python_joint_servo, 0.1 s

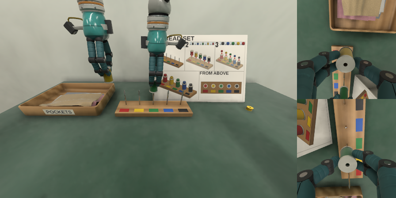R joints 92 24 -71 65 86 -88 -124, 535 2 126, 0 3 -100, -100 -5 0, 22, tips 0 -20 145, 12 18 147, -12 20 147. L joints 100 52 -89 84 -78 78 53, 528 165 163, 0 -1 -100, 100 4 0, 22, tips 0 20 145, 12 -20 147, -12 -19 146. Torso joints 481. Base. Head 3 32. Camera 198 5 257, 85 5 -53, 5 -100 0
right.servo_j([1.600, 0.422, -1.232, 1.128, 1.493, -1.534, -2.170])
right.gripper.move(0.022)
right.move_thumb(0.000, -0.020, 0.145)
right.move_index(0.012, 0.018, 0.147)
right.move_middle(-0.012, 0.020, 0.147)
left.servo_j([1.744, 0.914, -1.550, 1.462, -1.357, 1.369, 0.920])
left.gripper.move(0.022)
left.move_thumb(0.000, 0.020, 0.145)
left.move_index(0.012, -0.020, 0.147)
left.move_middle(-0.012, -0.019, 0.146)
torso.move(0.481)
base.move(0.000, 0.000, 0.000)
head.move(0.054, 0.560)

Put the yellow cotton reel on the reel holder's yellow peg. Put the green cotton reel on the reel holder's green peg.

right.servo_j([1.593, 0.419, -1.235, 1.125, 1.487, -1.528, -2.170])
right.gripper.move(0.008)
right.move_thumb(0.000, -0.008, 0.141)
right.move_index(0.012, 0.007, 0.143)
right.move_middle(-0.012, 0.010, 0.143)
left.gripper.move(0.008)
left.move_thumb(0.000, 0.007, 0.141)
left.move_index(0.012, -0.008, 0.143)
left.move_middle(-0.012, -0.010, 0.143)
